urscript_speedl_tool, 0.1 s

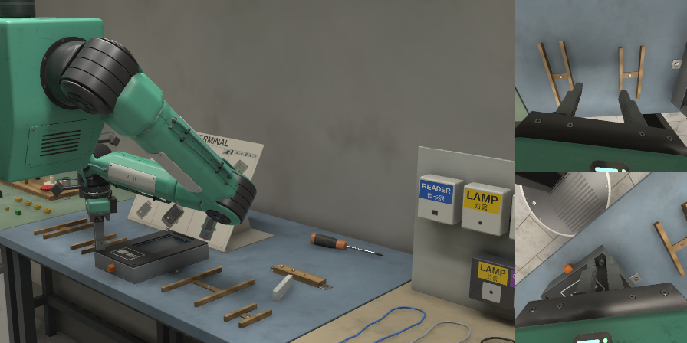R -386 577 1648, 1 100 0, -32 0 95, 17. L -464 518 1867, -1 100 0, 51 1 -86, 60. Base. Camera 638, 0 23 97, 100 0 0

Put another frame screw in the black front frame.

speedl(in_tool([-0.060, -0.027, -0.068, 0.01, 0.02, -0.26]), a=5) # right
rq_move(203) # right
speedl(in_tool([0.000, 0.000, 0.000, 0.00, 0.00, 0.00]), a=5) # left
rq_move(116) # left
set_base([0.000, 0.000, 0.00])
